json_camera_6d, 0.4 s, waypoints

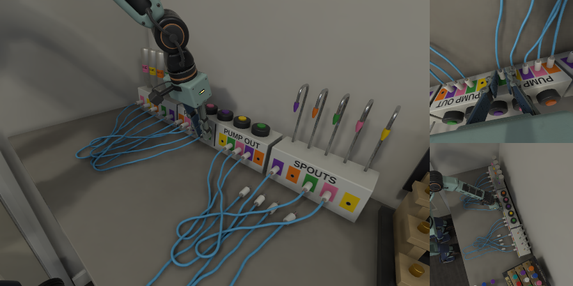R -36 -33 630, 19 66 72, -74 -39 55, 19. Base. Camera 1227, 6 -85 -52
{"arm": {"position": [-0.036, -0.033, 0.630], "rotation": [-0.644, 0.640, -0.419, -0.741, -0.387, 0.548], "gripper": 0.019}, "base": [0.000, 0.000, 0.000]}

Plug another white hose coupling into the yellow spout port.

{"arm": {"position": [-0.039, -0.040, 0.622], "rotation": [-0.644, 0.640, -0.419, -0.741, -0.387, 0.548], "gripper": 0.019}, "base": [0.000, 0.000, 0.000]}
